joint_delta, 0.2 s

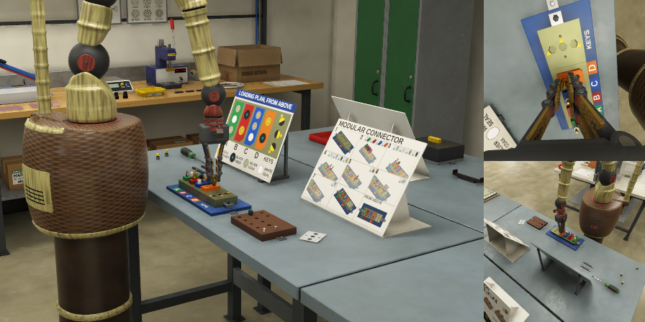R joints 42 12 51 105 0 12 -105, 328 -263 84, 0 0 -100, -89 46 0, 12. Torso joints 413. Base. Camera -1178 -1857 725, 69 67 -26, 70 -72 0

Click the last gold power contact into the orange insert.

R500508504495502494498494
